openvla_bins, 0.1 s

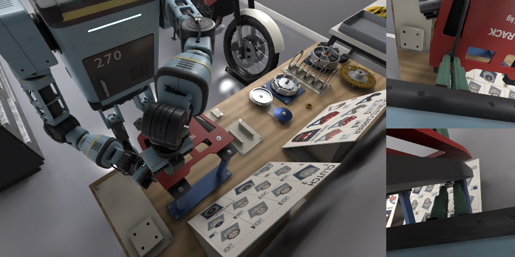R -72 156 625, 79 15 -59, -51 70 -51, 11. L -62 109 551, -5 57 82, 79 -48 38, 4. Base. Camera 771, 5 -57 -82

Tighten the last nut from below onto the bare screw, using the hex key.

128 128 128 128 128 128 0 128 128 128 126 153 163 0 128 128 128
